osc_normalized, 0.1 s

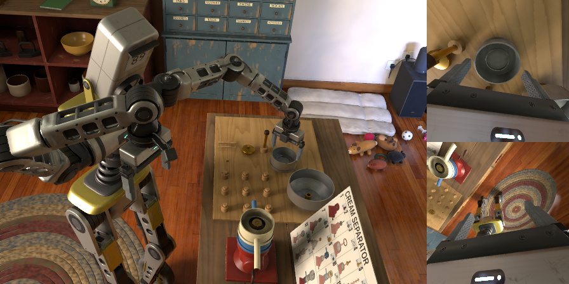R 354 -192 1330, 0 0 -100, 0 -100 0, 110. L 374 585 864, 0 0 -100, 100 -8 0, 110. Base. Camera 840 -676 2036, -41 63 -66, 82 57 4

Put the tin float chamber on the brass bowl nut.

[0.000, 0.000, 0.000, 0.000, 0.000, 0.000, -1.00, 0.000, -0.003, -0.016, 0.000, 0.000, 0.000, -1.00, 0.000, 0.000, 0.000]
